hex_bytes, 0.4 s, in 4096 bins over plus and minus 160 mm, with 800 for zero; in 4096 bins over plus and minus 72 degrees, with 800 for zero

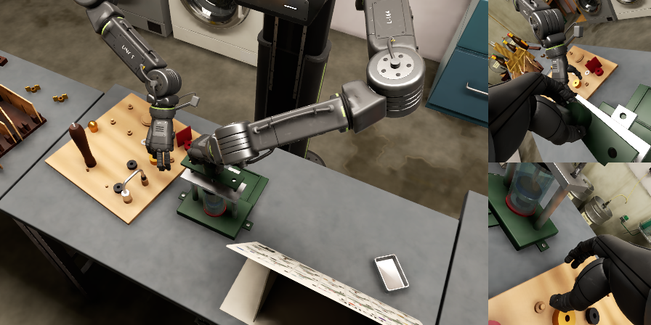R -182 912 680, 0 100 0, -12 0 -99, 50, tips 13 8 104, 20 70 105, 5 70 105, -8 34 56, -18 33 50. L -59 777 562, 0 100 0, 68 0 -73, 29, tips 12 -18 104, 20 -59 106, 5 -60 105, -8 -35 47, -18 -35 43. Base. Camera 985, 2 81 59, 100 -2 0

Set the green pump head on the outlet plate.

80080080080080080060880080080080080080080080080080080080080080080080780A80F8108007EBD30800800800800800800800800800800800800800800800800800800
